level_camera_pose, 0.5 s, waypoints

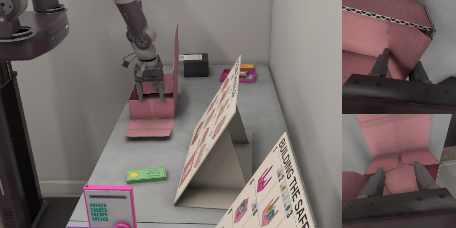R -100 578 1407, 2 99 14, -100 1 6, 64. L -83 618 1626, 33 94 -8, 6 6 100, 43. Base. Camera 666, -2 42 91, 100 5 0
R475645602502599514400501506064 L479655656533594492506506600043 B500500500

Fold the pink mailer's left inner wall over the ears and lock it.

R475646602502599514400501506064 L479657660551586496506501600022
